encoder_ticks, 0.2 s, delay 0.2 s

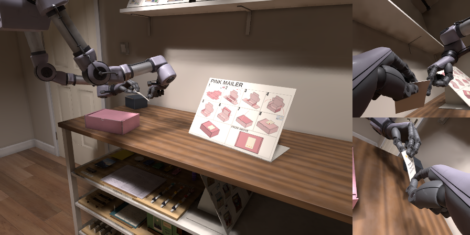R joints 21 5 80 54 -87 -73, 531 -156 924, 6 23 -97, 24 94 24, 0, tips 33 78 95, 26 110 121, 5 40 64, -11 38 59, -27 36 55. L joints 2 -5 80 107 -54 -91, 496 -22 965, 41 -83 -38, -47 17 -87, 0, tips 16 -42 124, 21 -54 125, 5 -54 125, -12 -43 56, -28 -40 51. Torso joints 673. Base. Camera -157 -1212 1217, 60 75 -29, 78 -62 2
2285,2109,2959,2664,1061,1216,0,33,78,95,26,110,121,5,40,64,-11,38,59,-27,36,55,2074,1992,2955,3265,1433,1016,0,16,-42,124,21,-54,125,5,-54,125,-12,-43,56,-28,-40,51,673,0,0,2048

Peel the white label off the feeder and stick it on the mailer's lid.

2285,2110,2959,2665,1062,1216,0,33,79,94,27,110,121,5,40,65,-11,38,59,-27,36,54,2075,1992,2952,3267,1433,1014,0,17,-48,122,21,-49,123,5,-52,124,-12,-43,56,-27,-39,52,673,-30,-60,2126
